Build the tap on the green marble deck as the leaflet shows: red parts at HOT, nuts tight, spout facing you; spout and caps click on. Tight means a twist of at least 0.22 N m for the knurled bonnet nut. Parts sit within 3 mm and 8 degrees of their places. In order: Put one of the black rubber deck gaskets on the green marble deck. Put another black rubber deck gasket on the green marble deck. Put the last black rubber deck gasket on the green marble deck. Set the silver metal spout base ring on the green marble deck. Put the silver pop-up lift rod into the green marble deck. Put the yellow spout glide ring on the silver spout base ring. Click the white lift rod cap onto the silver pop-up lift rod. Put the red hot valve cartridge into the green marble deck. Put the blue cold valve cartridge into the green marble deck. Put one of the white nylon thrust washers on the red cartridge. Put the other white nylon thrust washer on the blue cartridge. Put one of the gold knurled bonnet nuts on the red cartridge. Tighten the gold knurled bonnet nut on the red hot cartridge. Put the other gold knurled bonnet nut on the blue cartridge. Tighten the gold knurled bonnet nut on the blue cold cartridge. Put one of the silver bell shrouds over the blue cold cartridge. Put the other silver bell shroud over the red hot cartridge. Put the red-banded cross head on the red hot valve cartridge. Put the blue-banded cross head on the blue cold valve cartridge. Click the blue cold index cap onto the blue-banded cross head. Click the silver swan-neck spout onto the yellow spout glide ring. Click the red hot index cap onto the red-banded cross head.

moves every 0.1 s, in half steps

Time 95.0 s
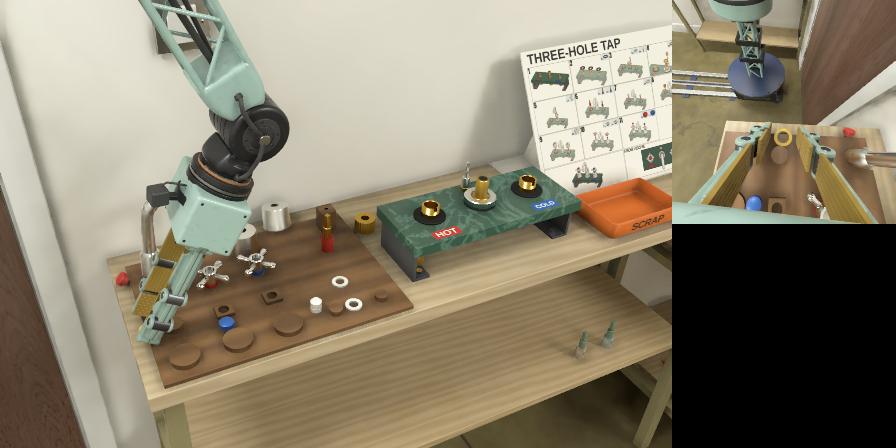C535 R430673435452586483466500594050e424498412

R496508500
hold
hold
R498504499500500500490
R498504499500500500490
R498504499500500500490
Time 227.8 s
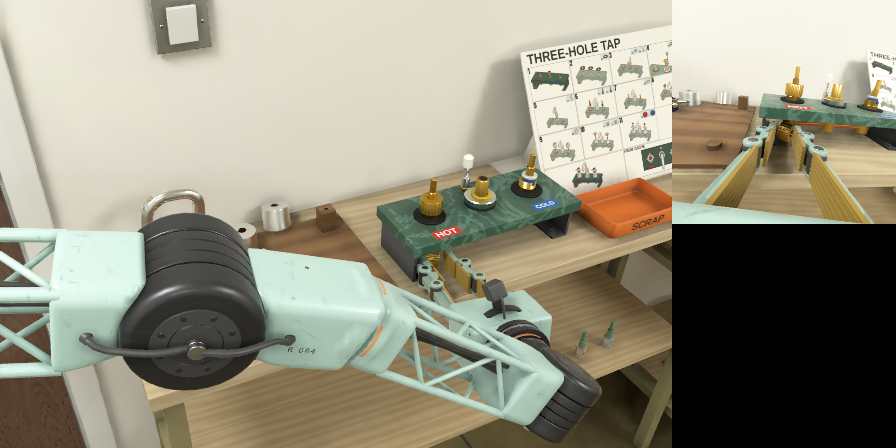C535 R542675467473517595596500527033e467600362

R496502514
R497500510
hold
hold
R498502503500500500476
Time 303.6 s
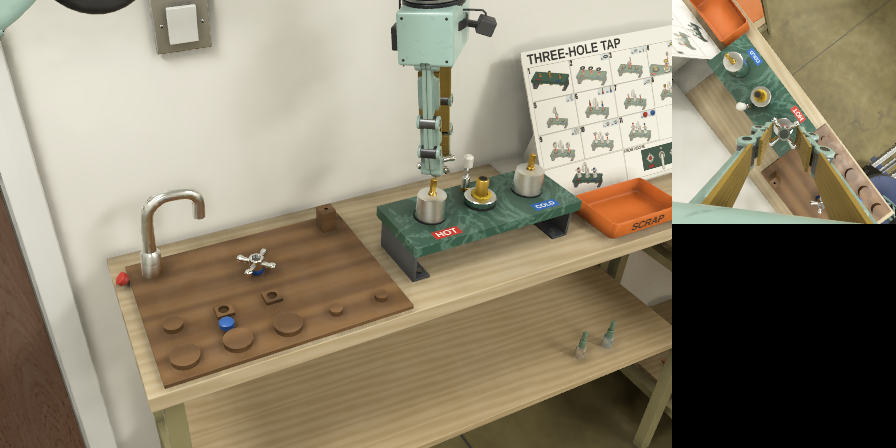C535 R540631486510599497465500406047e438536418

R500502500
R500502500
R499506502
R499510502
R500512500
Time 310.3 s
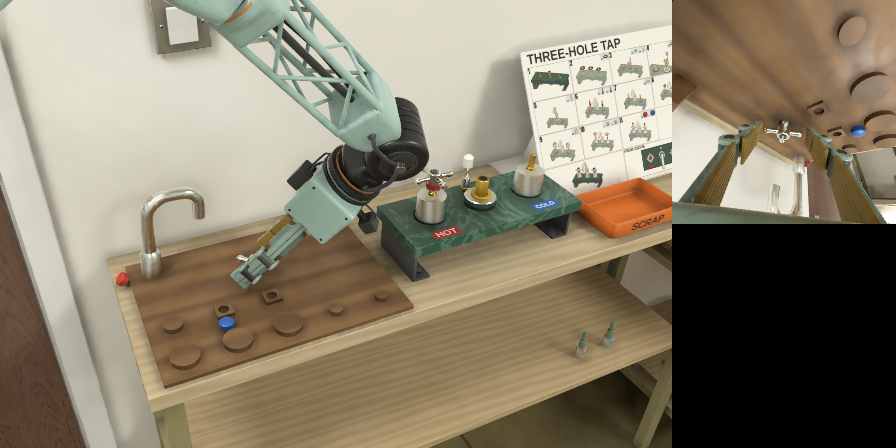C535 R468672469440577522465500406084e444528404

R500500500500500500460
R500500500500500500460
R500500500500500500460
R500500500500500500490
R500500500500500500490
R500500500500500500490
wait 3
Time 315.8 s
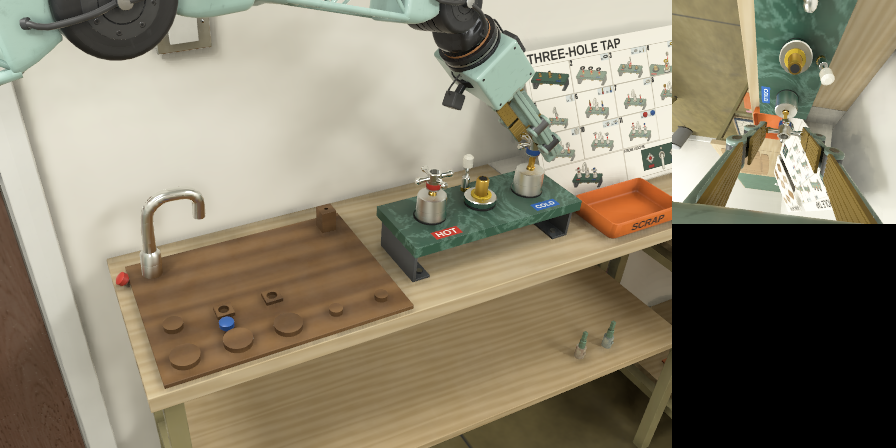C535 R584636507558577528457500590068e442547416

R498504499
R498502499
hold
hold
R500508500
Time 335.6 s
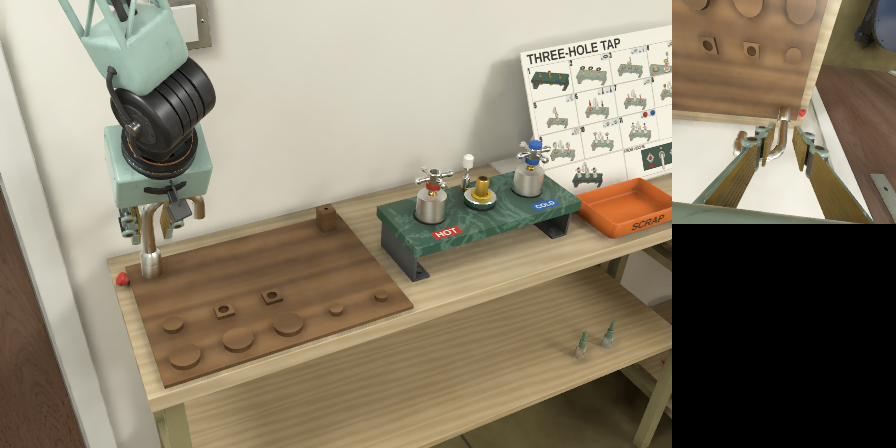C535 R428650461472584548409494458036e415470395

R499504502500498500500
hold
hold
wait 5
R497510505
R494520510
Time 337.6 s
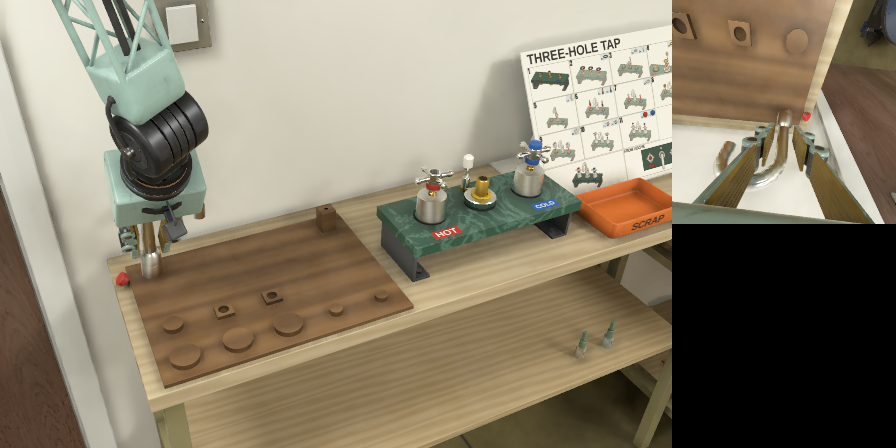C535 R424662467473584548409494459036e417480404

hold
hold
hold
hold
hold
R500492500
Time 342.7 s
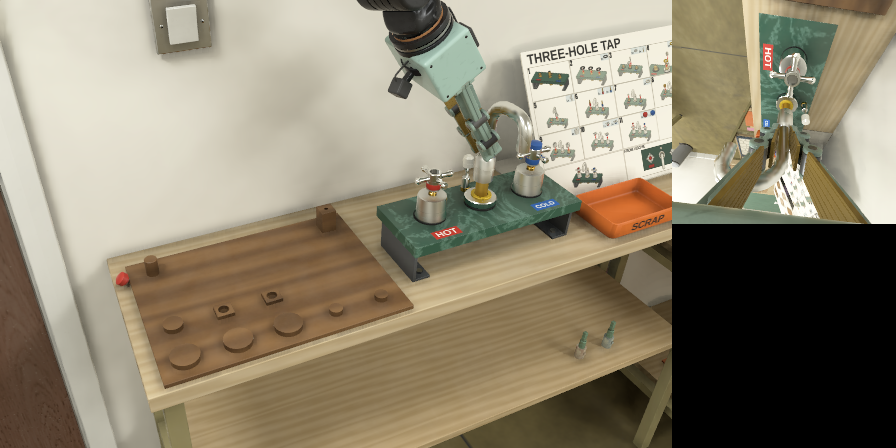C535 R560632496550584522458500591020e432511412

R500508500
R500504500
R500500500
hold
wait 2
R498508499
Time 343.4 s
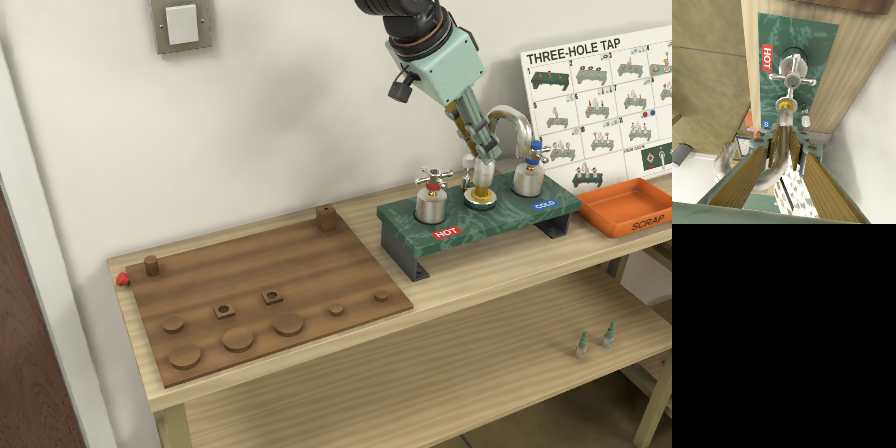C535 R560633496550584523458500591020e432512412

R498518499
R500524500
R500522500
R500516500
R500510500
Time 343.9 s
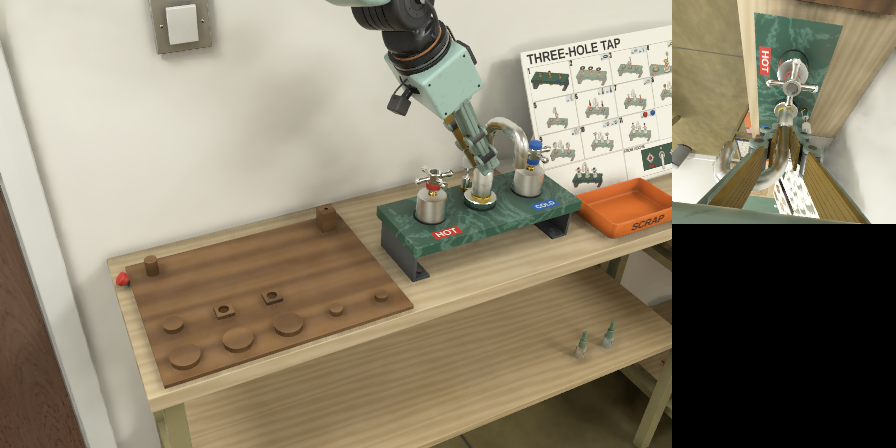C535 R560639496550584523458500591020e433515413

hold
hold
hold
R500504500
R500506500
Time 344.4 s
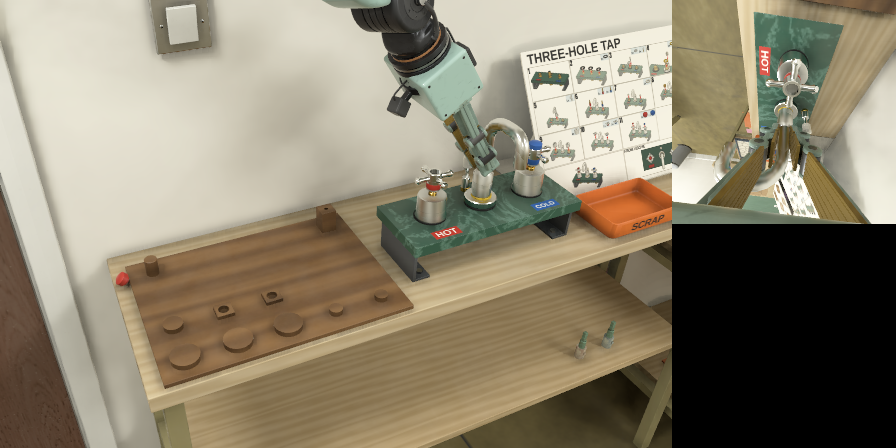C535 R560639496550584523458500591020e433515413

R502510501
R502516501
R503518502
R502520501
hold
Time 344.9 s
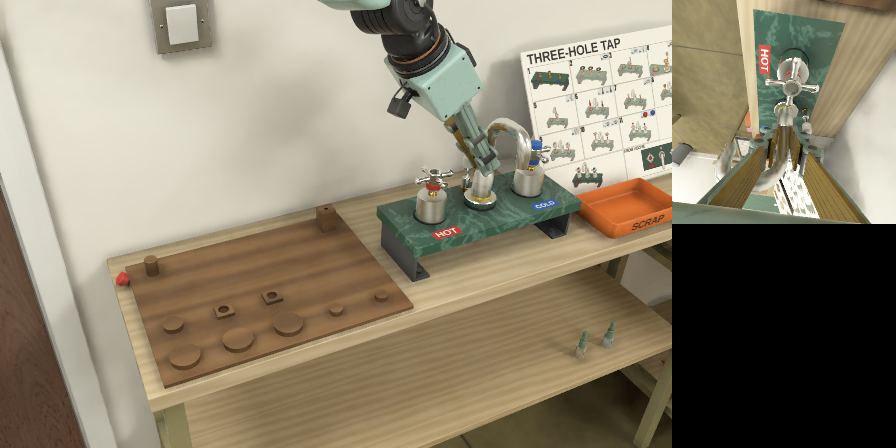C535 R560639496551583523458500591020e433516413

hold
hold
hold
R502516501
R500512500
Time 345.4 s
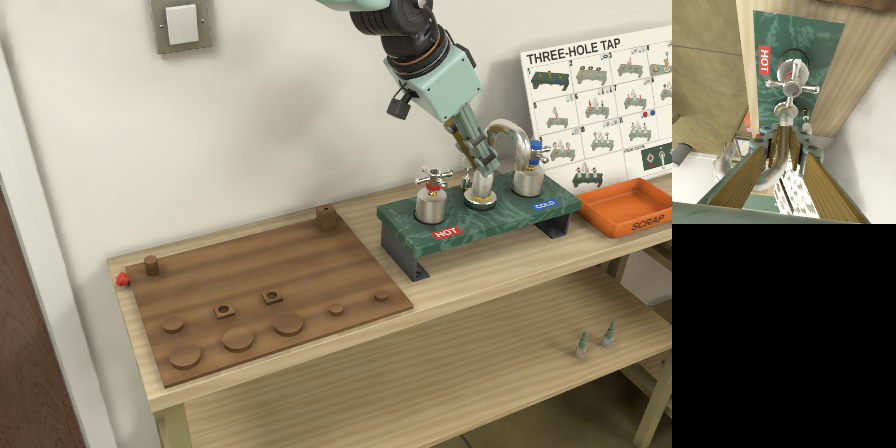C535 R560639495551583523458500591020e433516413

R499504502
R497498501
R497494501
R497492501
hold
R497490501
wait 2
R497494501
R497496501
R497498501
R497502501500500500511
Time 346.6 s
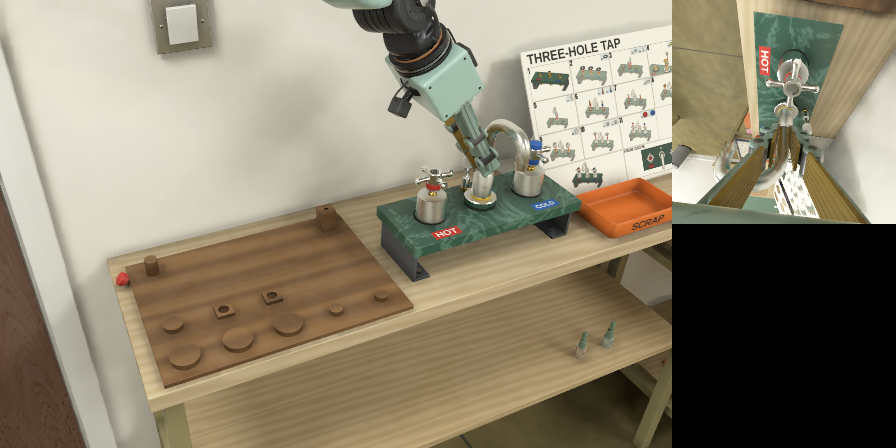C535 R560639495550584523459500591020e433516413

hold
hold
hold
hold
hold
R500498500
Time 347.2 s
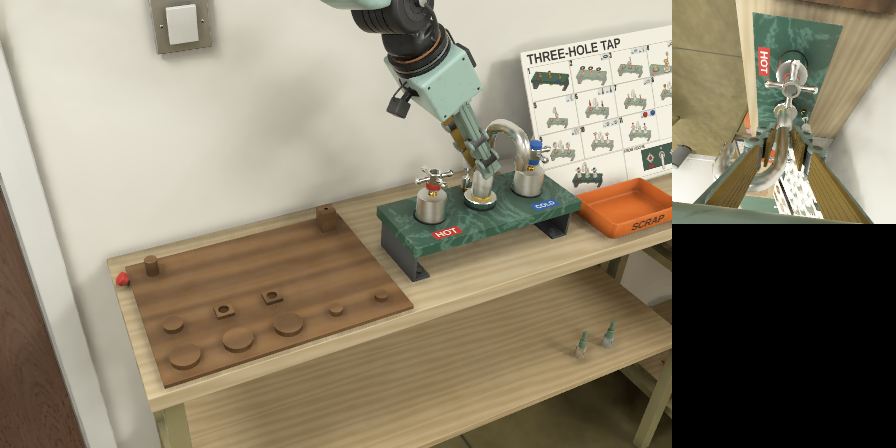C535 R560640496550584523459500591031e433516413

R497494498
R491486495
R482472492
R471460486
R456458476
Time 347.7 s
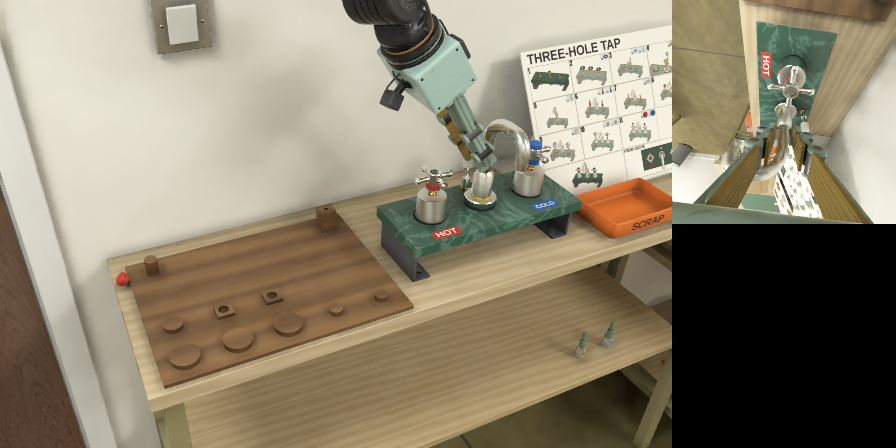C535 R556634494550583523458500591031e431508412

R444466465
R429480451
R418490442
R409496442497502505500
R405500444495502509506
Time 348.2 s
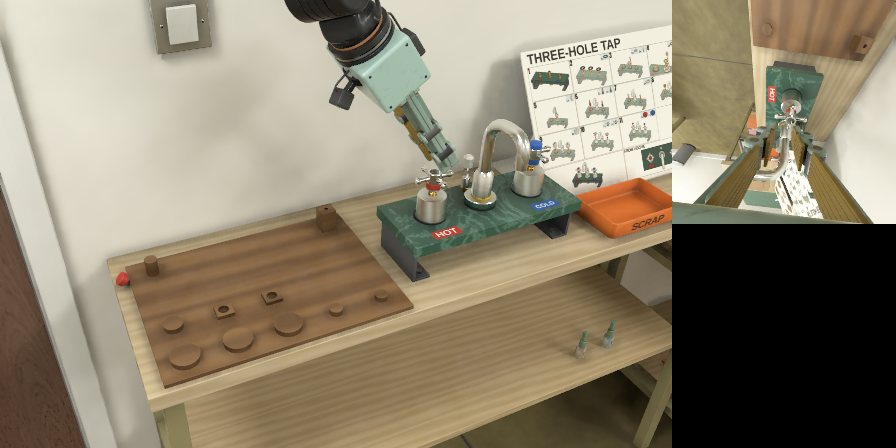C535 R537629481551583524458499591031e420485405

R400502453492502514500
R398504461489504519500
R393504469487504522500
R391502476487504527500
R389502479487504527500
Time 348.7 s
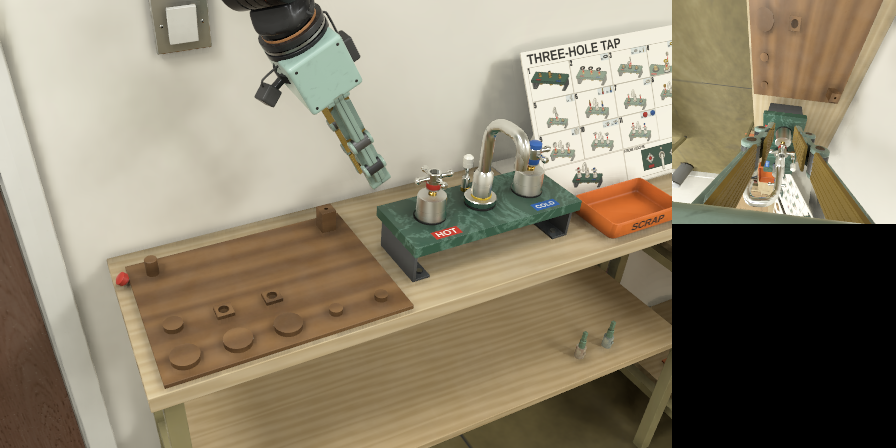C535 R509629472540590518460500592037e409471403

R389504479488504528500
R389502479488504528500
R390502477488504528500
R389502479488504528500
R389502479488504528500
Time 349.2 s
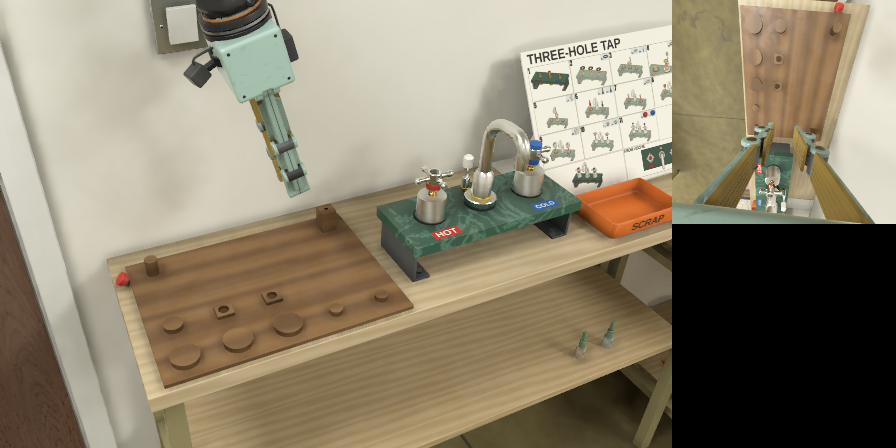C535 R479629466522597509464500593037e400462403

R389502479490504529500
R390502482490504529500
R391504480491504527500
R394510484492502525500
R395520489491502523500
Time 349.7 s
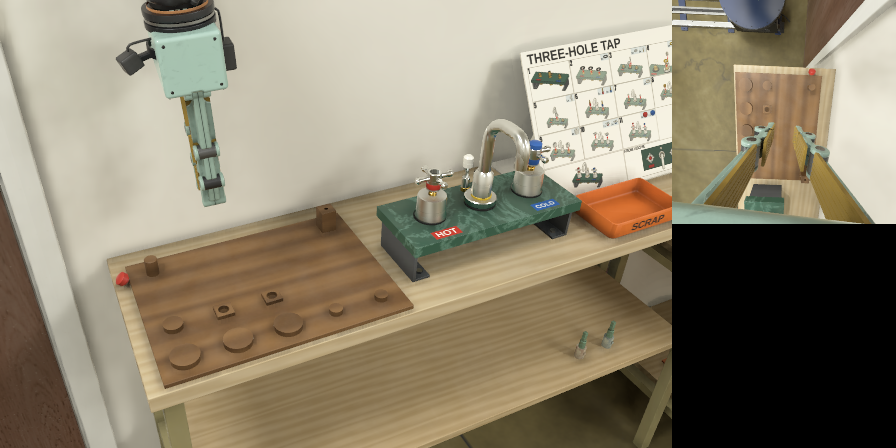C535 R453630461505600502467500594037e392457403

R403534496494502518500
R408554506496502511500
R413566509498500508500
R416572516
R419572515
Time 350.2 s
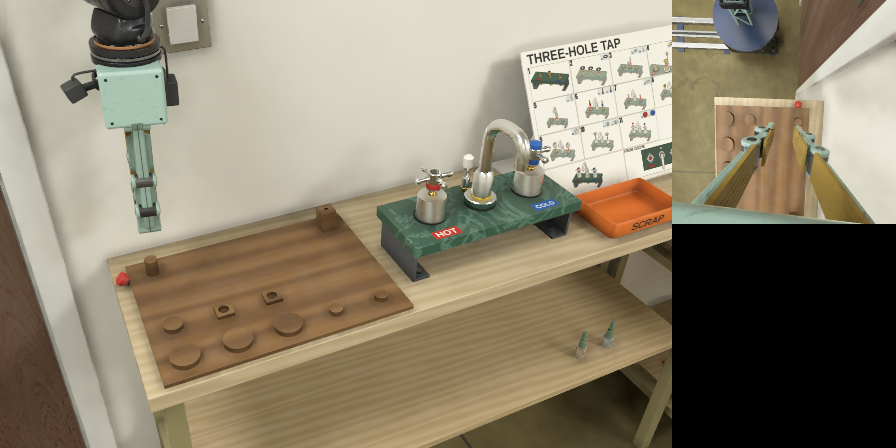C535 R426644461495600498468501595037e387461413

R420570513
R428570511
R447562508
R464550507
R482534503
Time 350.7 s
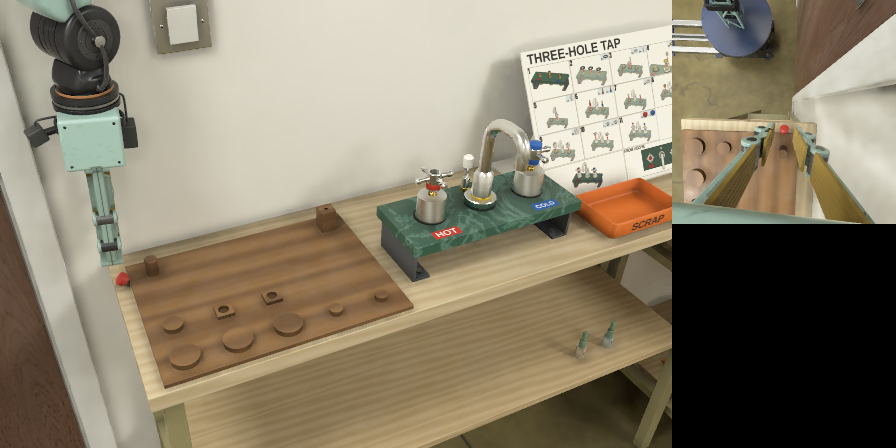C535 R409662464495600497468501595037e384470425

R493520500
hold
hold
R500500500
hold
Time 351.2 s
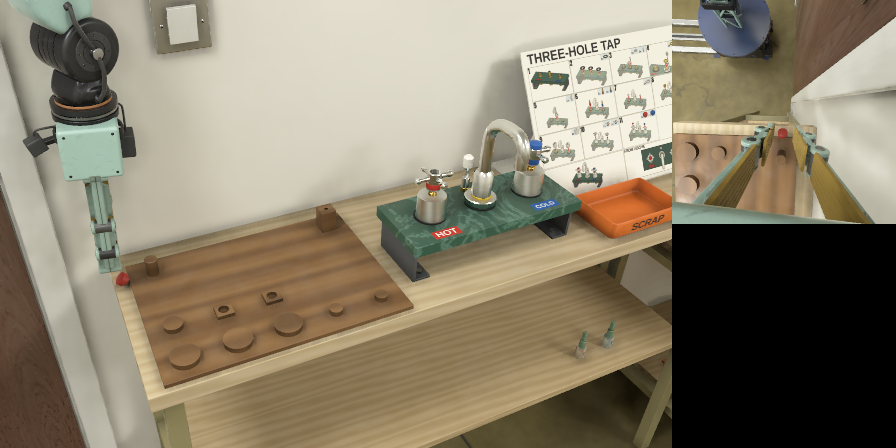C535 R408664464494600498468500595037e385472426

hold
R500506500
R500514500499500502500
R500526500
R498534499
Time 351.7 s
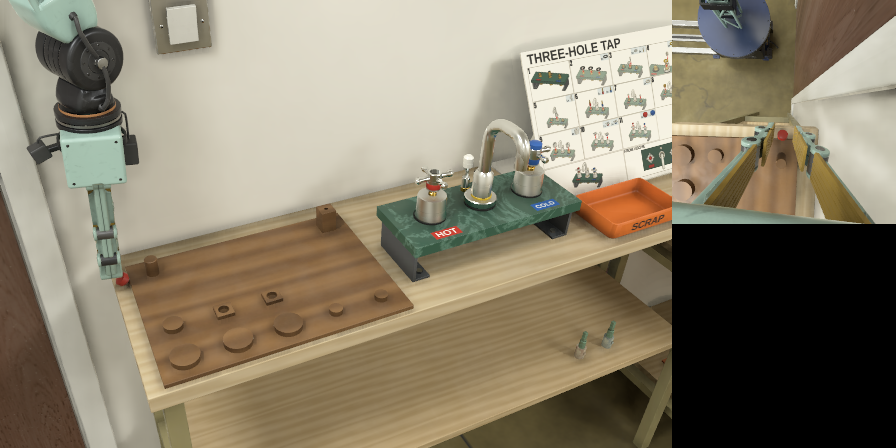C535 R408668464493600497468500595037e386475428

R498536499
R498532499
R500518500
R500508500
hold
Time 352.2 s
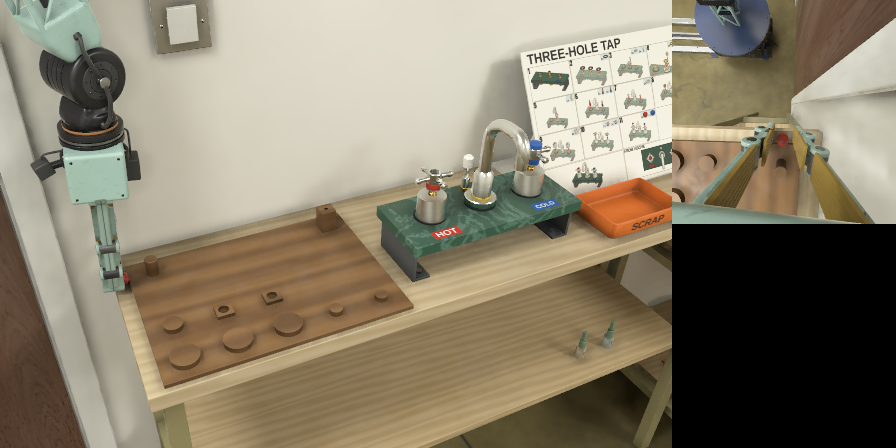C535 R408674464494600497468500595037e388480431

R500502500
hold
R500500500500500500474
hold
hold
hold
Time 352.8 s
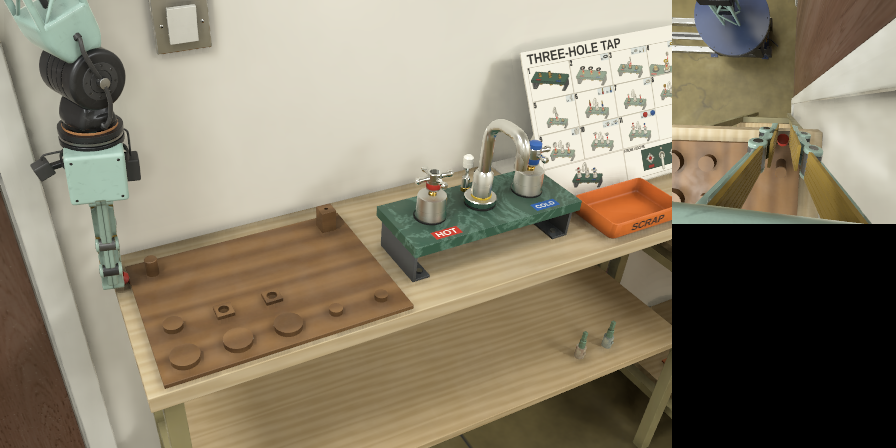C535 R408674464494600498468500595022e388480431

hold
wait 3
R500492500
R502484501
R509466501501504503500
R522452502499510506500
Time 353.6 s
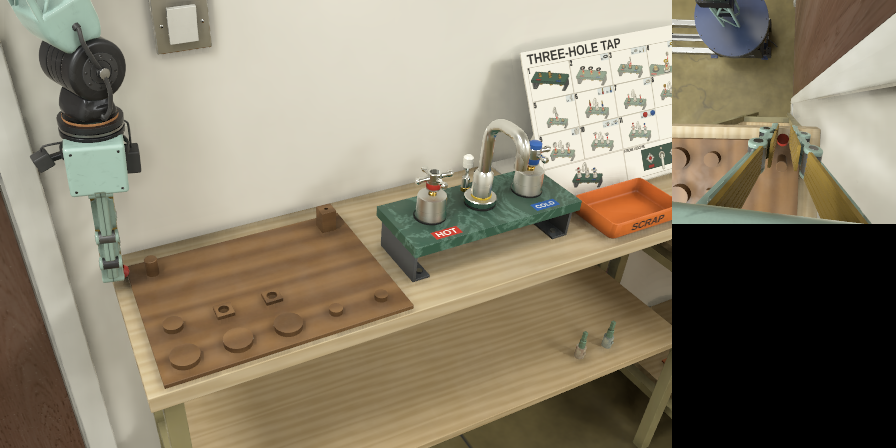C535 R409669464493600498470500595022e388477429

R541438505497518510500
R558434508496524514500
R573438510497528517500
R583444512498532520500
R591458514500532521500
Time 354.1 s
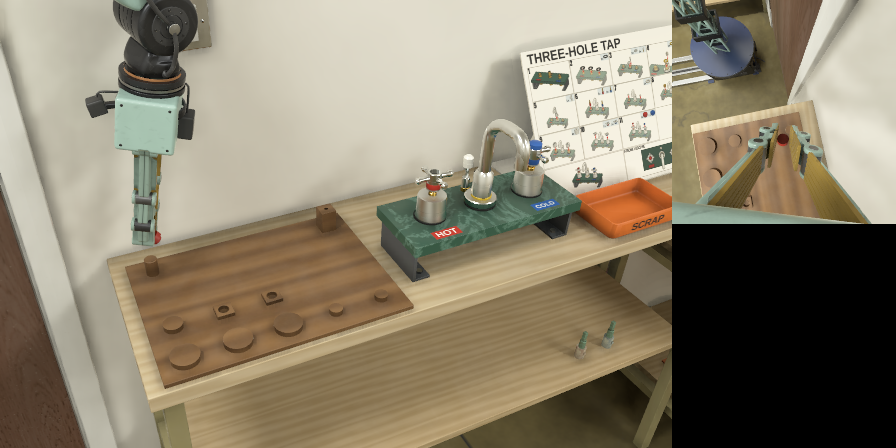C535 R424654466481598498491500600022e396473418

R598470516501532519500
R602476516503534518500
R605480515504534516500
R605480515506534517500
R602482516507534516500
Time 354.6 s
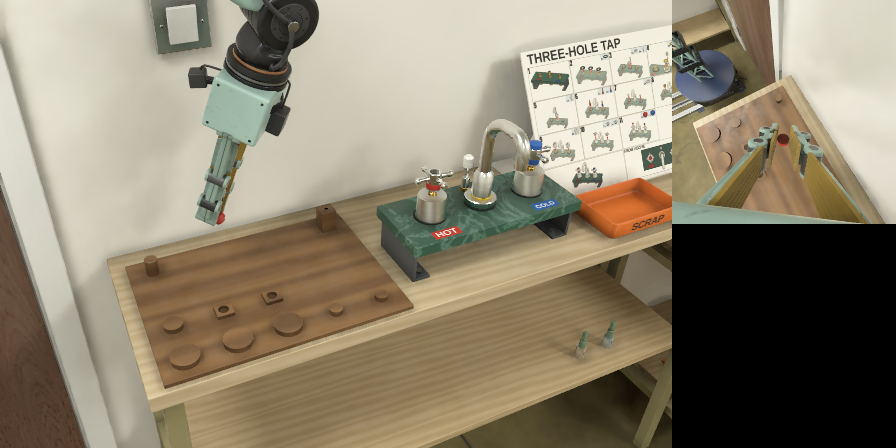C535 R454646471464593507524502597022e416485410

R603482514509534517500
R605480515510534515500
R606482516512534514500
R604482517512534514500
R604482517512536514500
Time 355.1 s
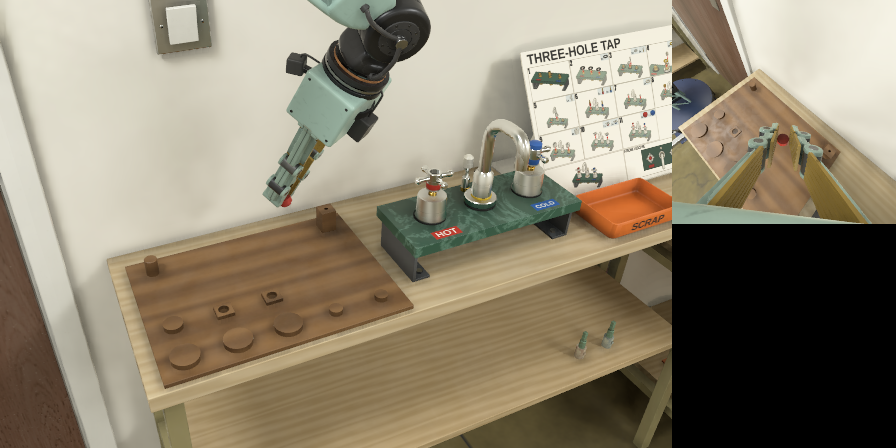C535 R479641475456587523549502587022e433501402

R604480517514536515500
R603480514516536512500
R605482515516536512500
R605480515519536511500
R606482516519536511500
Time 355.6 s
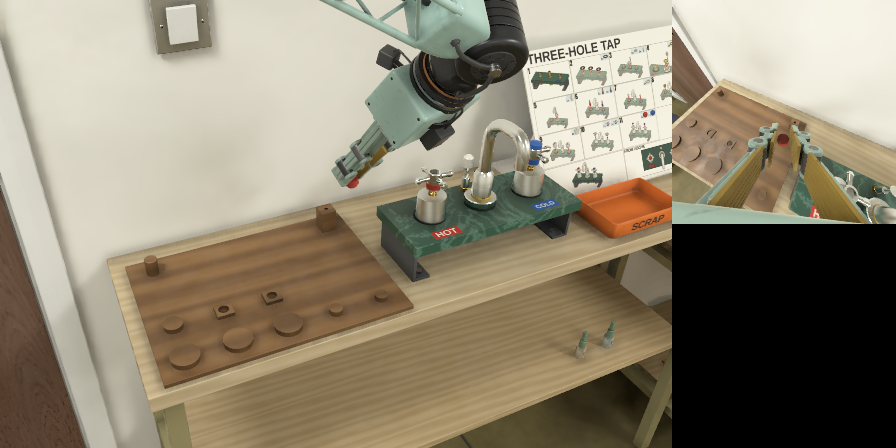C535 R506635479456578544573502569022e448519392

R604478517520536509500
R605478518521536508500
R602480516521536508500
R596482515520534505500
R578490513517528503500
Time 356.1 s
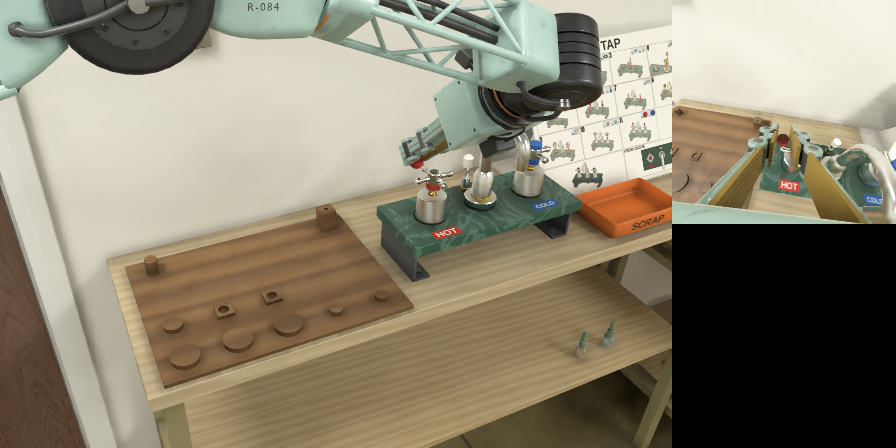C535 R532629483466568565589502545022e457537384

R557498510513522501500
R533506508509514501500
R515510502504508500500
R506508501503504499500
hold
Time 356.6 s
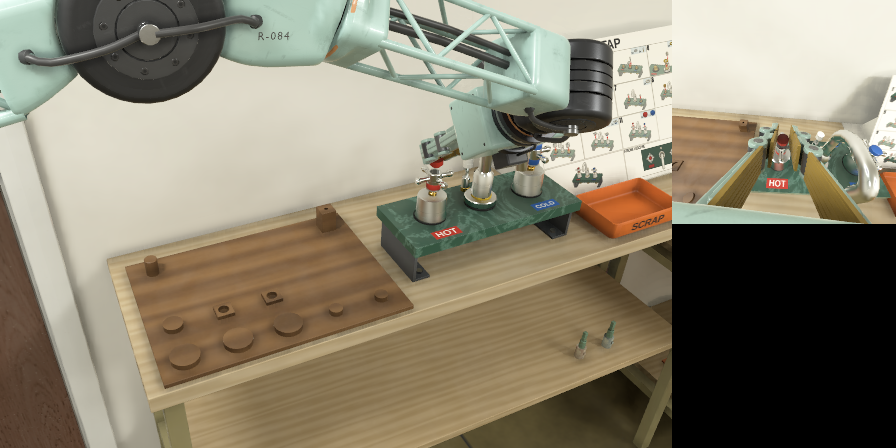C535 R541629484472563573593500536022e460541381

hold
hold
hold
R498504499
R498508499
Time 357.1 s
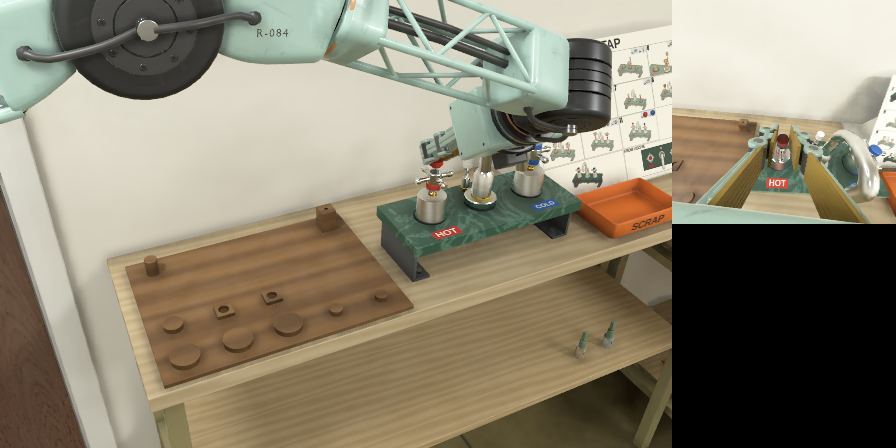C535 R540630484472563573593500536022e459541381

R499512502
R500514500
R500512500
R500508500
R500506500
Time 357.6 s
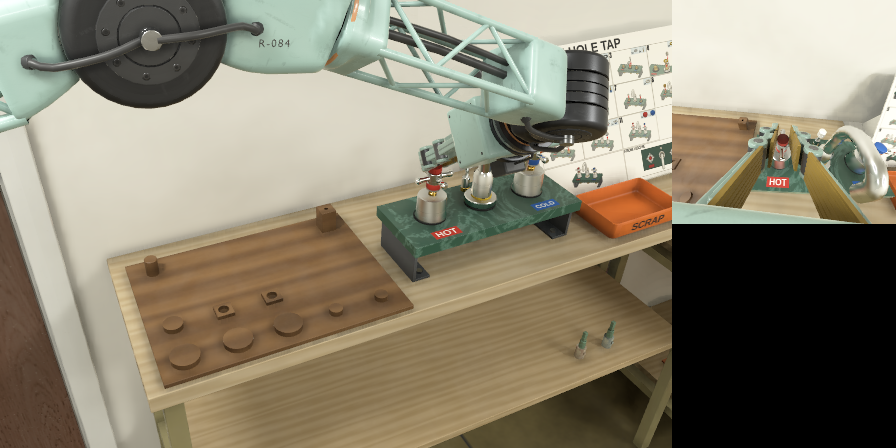C535 R540633484472563573593500536022e460543381

hold
hold
hold
hold
hold
R500502500
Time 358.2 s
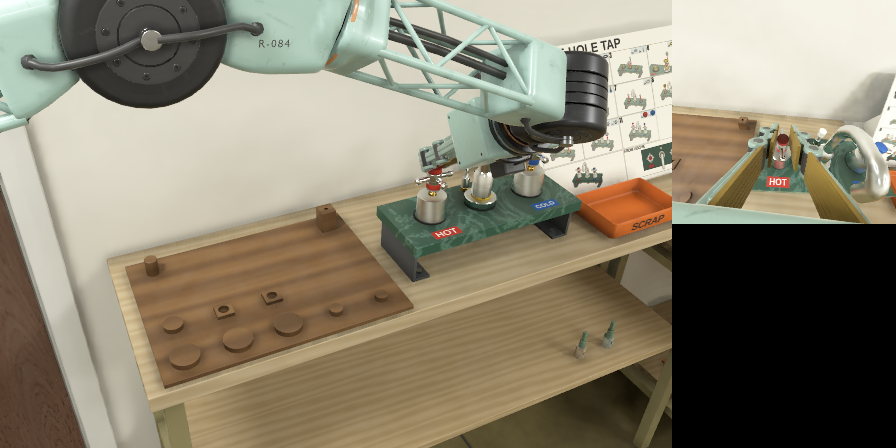C535 R540633484472563573593500536022e460543381

R500504500
hold
R500504500
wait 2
R501506503
R501510503
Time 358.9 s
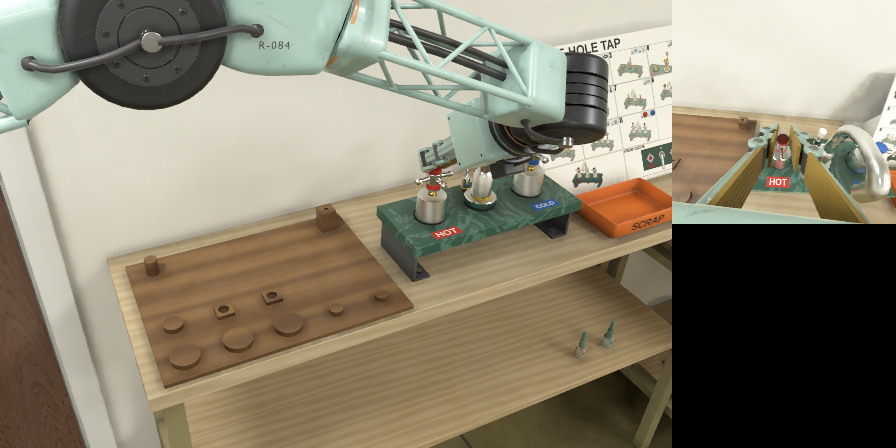C535 R540633484472563573593500536022e460543381

R498512503
R498516503
hold
hold
hold
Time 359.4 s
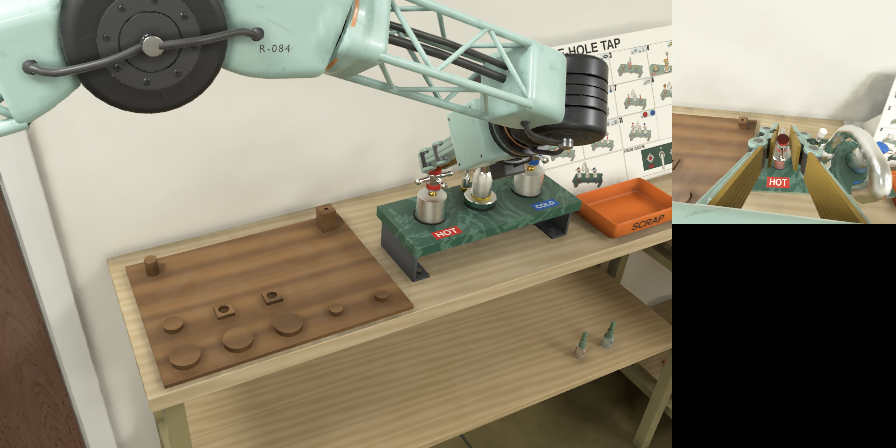C535 R540634484472563573593500536022e460544381

R501512503
R501508503
R500502500
R500494500
R500490500
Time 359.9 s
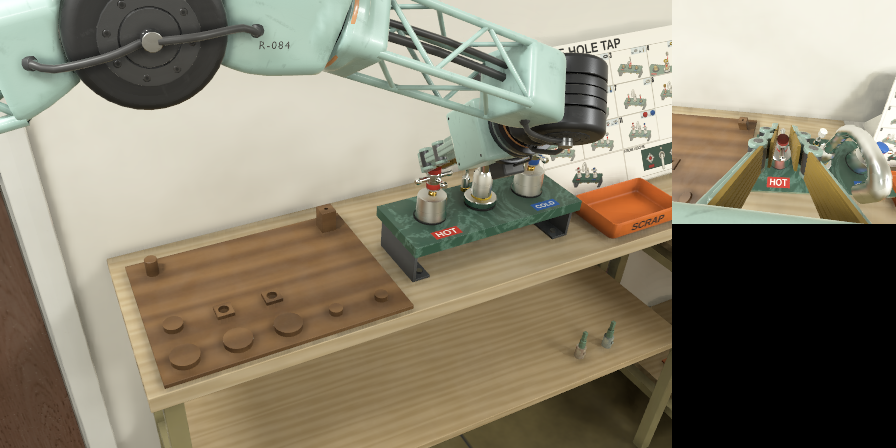C535 R540633484472563573593500536022e460543381

R502488501
hold
hold
hold
R501504498
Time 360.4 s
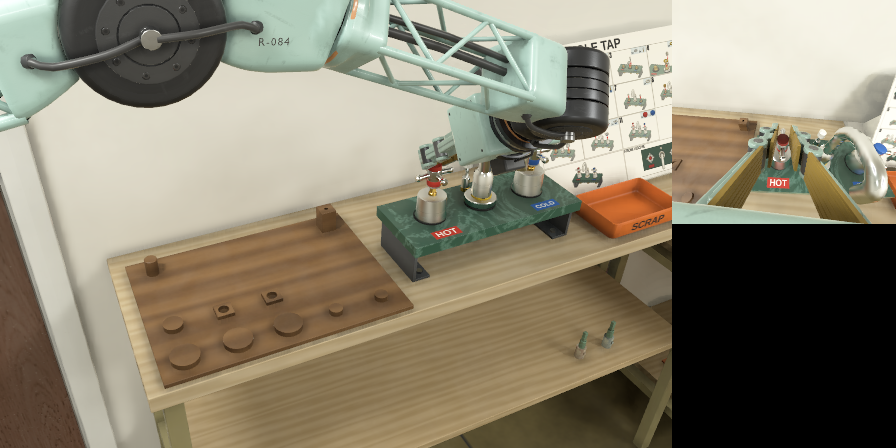C535 R540632484472563572593501536022e460542381

R501508498
R503510499
R502508501500500500511
hold
hold
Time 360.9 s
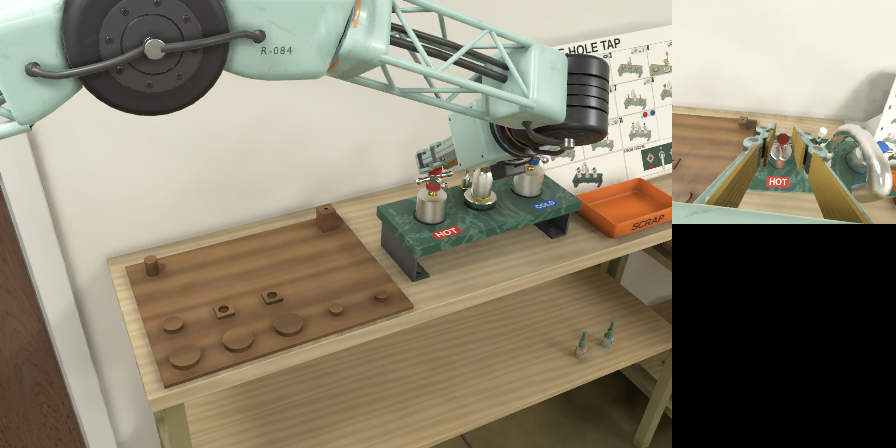C535 R541634484472563572593501536032e460544381

hold
R501500498
R501496494
R504490489
R506482478
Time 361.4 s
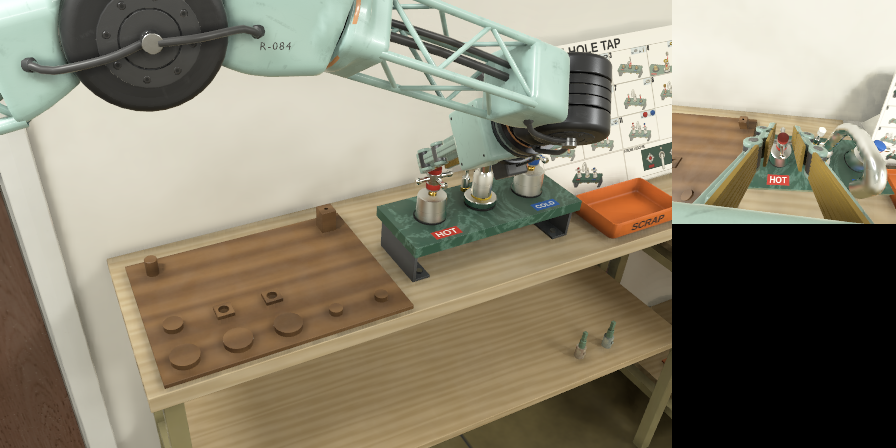C535 R541632483472563573593500536033e460543381

R509476466
R506474450498500499500
R505478440497500498540
R504484435494500499540
R502490434489500498540
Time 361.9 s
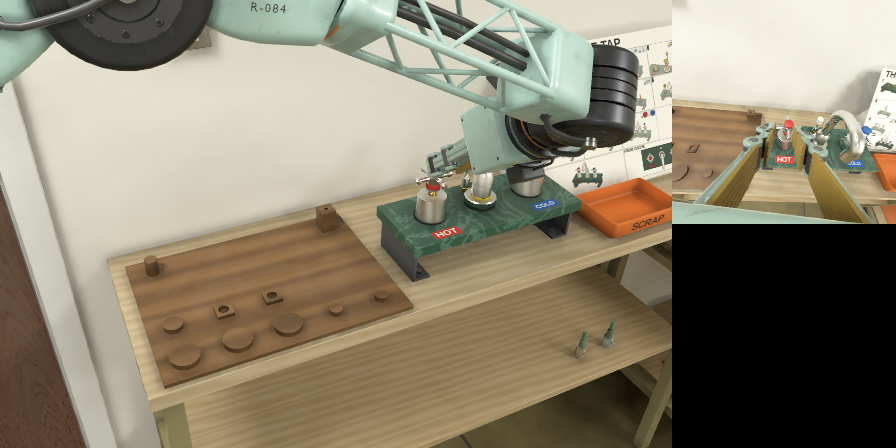C535 R543627468474565572594500534033e460531373

R500494437484498495540
R499494442481498493540
R501494447480498495540
R501494454481498496540
R499496469486498496540
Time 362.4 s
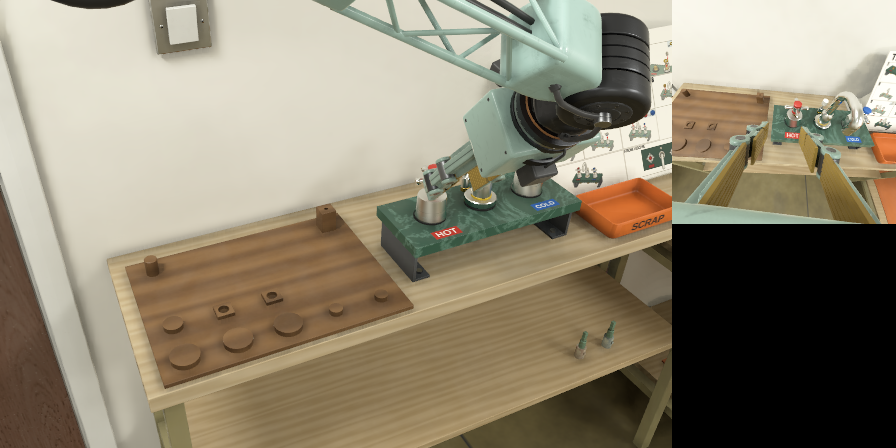C535 R543625454477575563594500535069e458519368

R498498483492498498540
R500500493494498499534
hold
hold
hold
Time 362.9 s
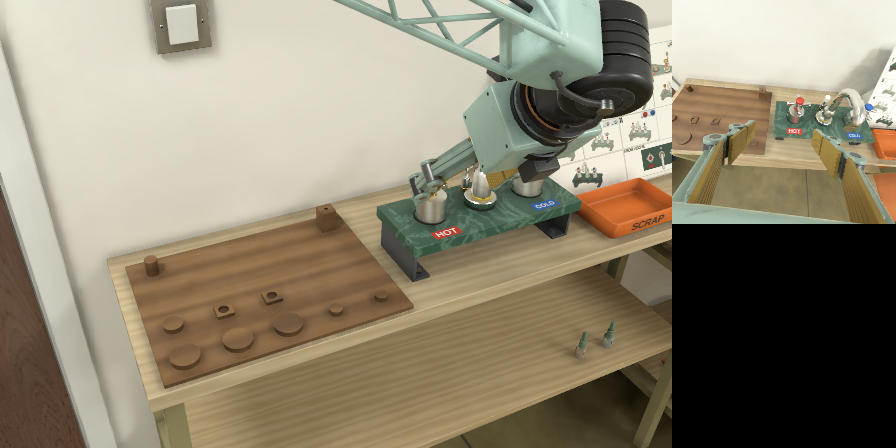C535 R543625452477577560593500536110e457517368

hold
hold
hold
hold
hold
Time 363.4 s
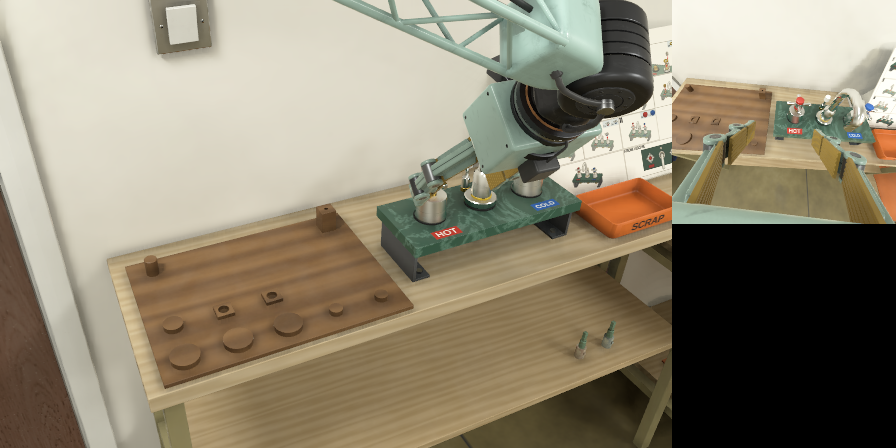C535 R543625452477577560593500536110e457517368

hold
hold
hold
hold
hold
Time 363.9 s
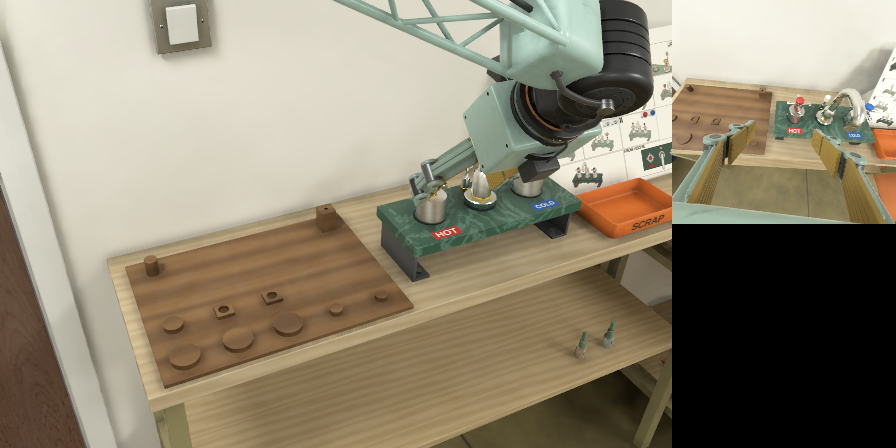C535 R543625452477577560593500536110e457517368

done
